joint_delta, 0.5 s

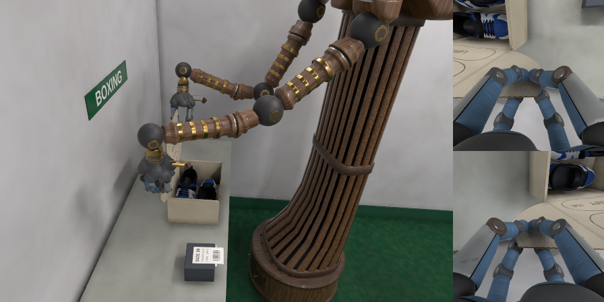R joints -23 25 34 88 4 -108 -39, 716 -169 1075, 7 30 -95, 84 50 22, 6, tips 0 -12 179, 12 -1 179, -1 13 179, -13 1 179. L joints 11 49 2 42 16 -98 -69, 830 314 1074, -7 -31 -95, -53 82 -22, 5, tips 0 13 178, 12 1 179, 0 -12 179, -12 0 179. Torso joints 665. Base. Camera 811 1290 1827, -19 -83 -52, -98 19 6

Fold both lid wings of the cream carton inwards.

R428453548577500517644494t500509494i486501492m501485491r514499492 L493415531659495462627495t500490495i485499492m501516491r514500491 B500500500
